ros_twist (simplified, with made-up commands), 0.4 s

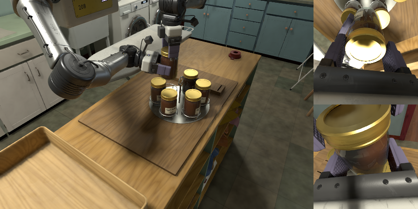R 439 29 232, 90 41 -16, 42 -91 0, 72. L 442 31 301, -1 1 -100, 75 -66 -1, 70. Base. Camera 837 -653 658, -43 65 -62, 83 56 0

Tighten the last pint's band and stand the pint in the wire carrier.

right_twist: {linear: {x: 0.000, y: 0.000, z: 0.000}, angular: {x: 0.00, y: 0.00, z: 0.00}}
right_gripper: {position: 0.060}
left_twist: {linear: {x: -0.001, y: -0.001, z: 0.000}, angular: {x: -0.03, y: 0.01, z: -1.96}}
left_gripper: {position: 0.057}
cmd_vel: {linear: {x: 0.000, y: 0.000}, angular: {z: 0.000}}
